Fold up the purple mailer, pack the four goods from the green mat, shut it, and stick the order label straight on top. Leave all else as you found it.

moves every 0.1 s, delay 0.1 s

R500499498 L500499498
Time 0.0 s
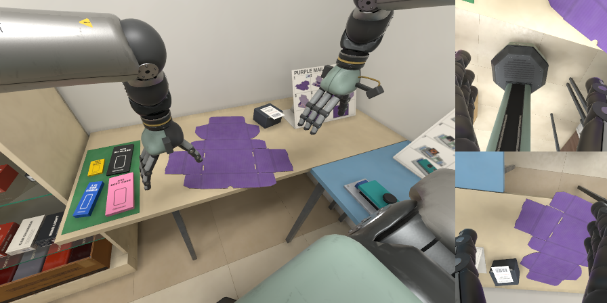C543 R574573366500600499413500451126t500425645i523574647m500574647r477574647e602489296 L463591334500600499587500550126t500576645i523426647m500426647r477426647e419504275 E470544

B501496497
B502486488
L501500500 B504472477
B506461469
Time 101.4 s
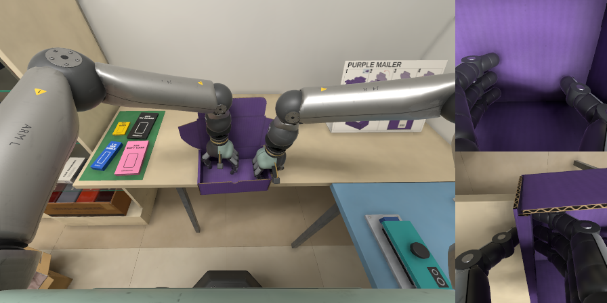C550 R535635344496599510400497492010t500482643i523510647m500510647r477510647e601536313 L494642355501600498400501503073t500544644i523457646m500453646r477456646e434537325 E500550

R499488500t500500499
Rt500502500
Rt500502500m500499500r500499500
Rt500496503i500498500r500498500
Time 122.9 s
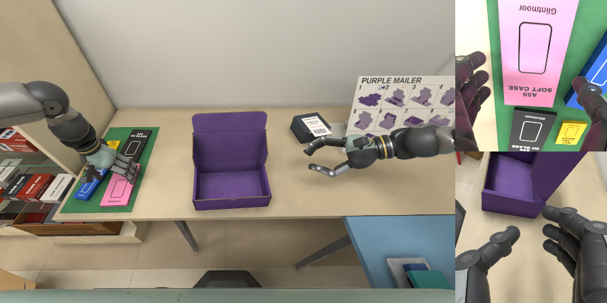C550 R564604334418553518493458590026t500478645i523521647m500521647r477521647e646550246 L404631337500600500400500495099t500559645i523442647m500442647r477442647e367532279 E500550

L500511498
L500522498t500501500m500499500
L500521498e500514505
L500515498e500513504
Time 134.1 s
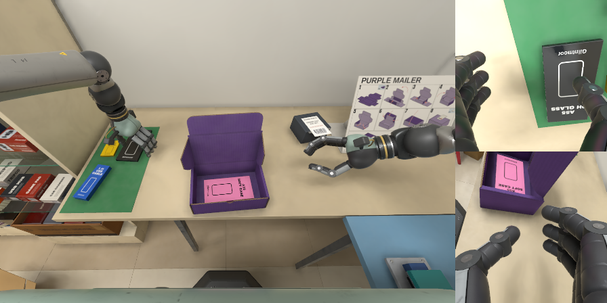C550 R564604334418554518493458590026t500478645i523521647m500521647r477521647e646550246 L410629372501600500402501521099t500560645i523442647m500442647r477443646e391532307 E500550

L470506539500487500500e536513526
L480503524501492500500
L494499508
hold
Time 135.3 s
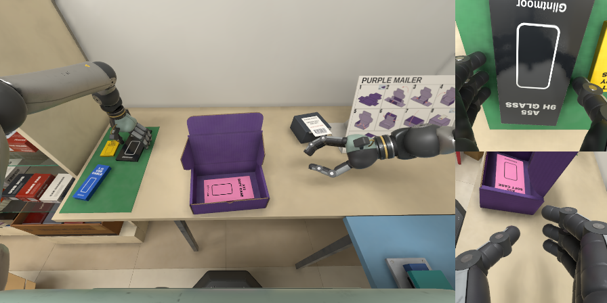C550 R564604334418553518493458590026t500478645i523521647m500521647r477521647e646550246 L400642385500600500400500506098t500559645i523442647m500443647r477443646e400543314 E500550

Li500505500
Lt500496500i500506500m500505500r500506500
Lt500496500m500505500r500506500
Lt500496500i500506500m500506500r500506500
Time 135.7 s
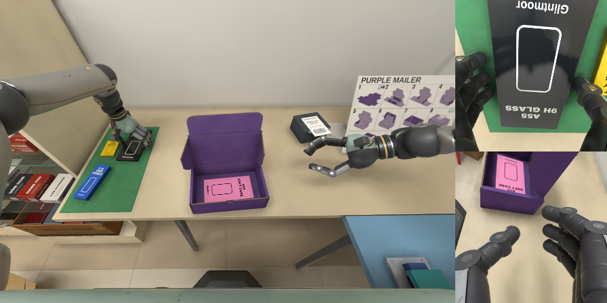C550 R563604334417553518493458590026t500478645i523521647m500521647r477521647e646550246 L400642385501600500400501506095t500558645i523445646m500445646r477449646e400544315 E500550

Lt500495500i500507500r500506500
Lt500495500m500506500r500506500
Lt500500501i500507501m500506501r500501501
Li500507501m500507501
Li500507501
hold
Lt500499500i500506501m500505500
Lm500505500
Li500506500m500505500
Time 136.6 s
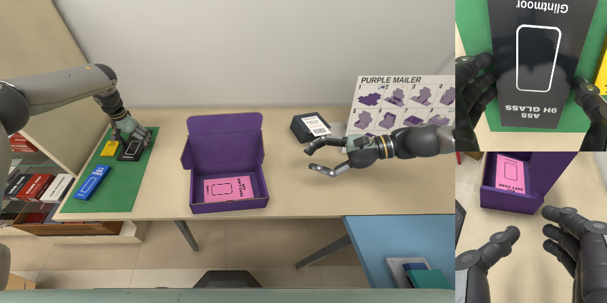C550 R564604334417553518493458590026t500478645i523521647m500521647r477521647e646550246 L400642386501600500400501506087t500557645i523450646m500452646r477451647e400544315 E500550

Lm500500501
hold
Li500506501
Lt500493500i500502501m500503500r500502500
Lt500488500i500504501m500506500r500505500
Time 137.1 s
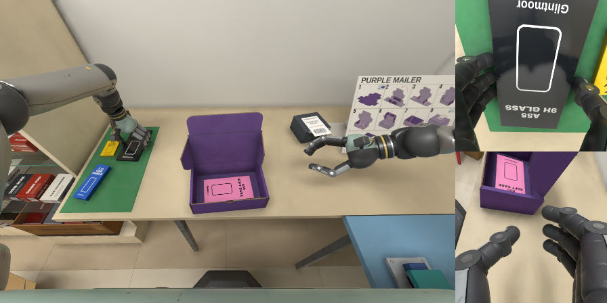C550 R564604334417553518493458590026t500478645i523521647m500521647r477521647e646550246 L400642386501600501400501506087t500556645i523452646m500451647r477451647e400544315 E500550

Lt500484500i500506500m500508500r500506500
L498500498t500486500i500507500r500506500
L498496498i500508500m500509500r500507500
L500486496500501501500i500509500
L504477492500503501500
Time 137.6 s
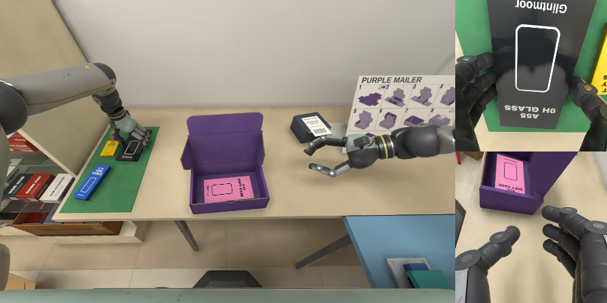C550 R564604334418554518493458591026t500478645i523521647m500521647r477521647e646550246 L400640385501600500400501506084t500554645i523452646m500452647r477452647e399542314 E500550

L512477480500509501500
L521483467500514500500
L526486458500518500500
L528489455500519500500e478486480
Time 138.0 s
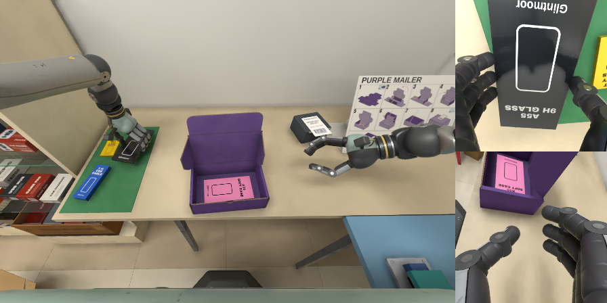C550 R564604334417553518493458590026t500478645i523521647m500521647r477521647e646550246 L408632373500600500403500525084t500554645i523452646m500452647r477452647e389534306 E500550

L530489454500520500500e482485481
L531489454499520500500
L531490454499520500500
L530490455499520500500
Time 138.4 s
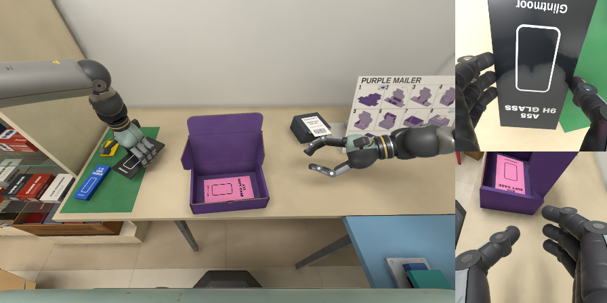C550 R564604334417553518493458590026t500478645i523521647m500521647r477521647e646550246 L421628353499600501415499553084t500554645i523452646m500452647r477452647e381529298 E500550

L530489454499521500500
L529489455499520499500
L529490455499520499500e500491496
L531490455499520500500
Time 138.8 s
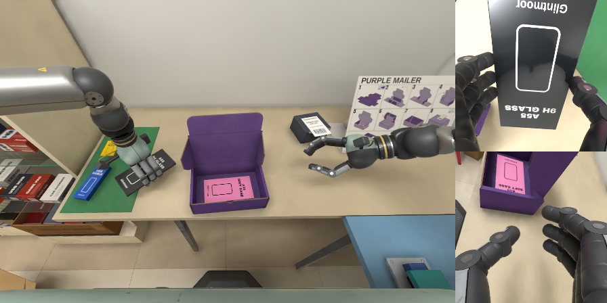C550 R564604334417553518493458590026t500478645i523521647m500521647r477521647e646550246 L435623334500600501436499576084t500554645i523452646m500452647r477452647e379526294 E500550

L533491459499519500500
L535492464499518500500
L538493471499516500500
L541494476499515500500e531488523
